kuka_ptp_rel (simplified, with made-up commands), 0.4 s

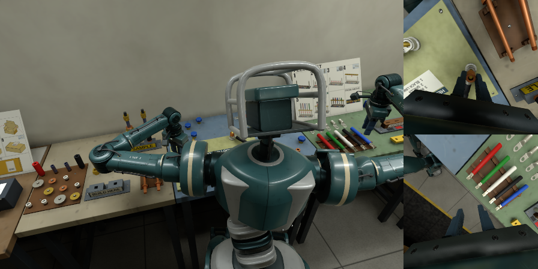R joints 144 80 -123 101 -78 108 -58, 373 -450 185, 1 0 -100, 98 -20 1, 33. L joints 91 90 -83 134 96 -96 19, 298 343 71, 0 0 -100, 43 90 0, 21. Torso joints 270. Base. Camera -497 92 822, 78 13 -62, 12 -99 -6

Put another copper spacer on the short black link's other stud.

L: PTP_REL {A1 -1.31, A2 0.20, A3 -0.92, A4 0.21, A5 -1.55, A6 1.61, A7 -0.14}
L: GRIP(10.7)
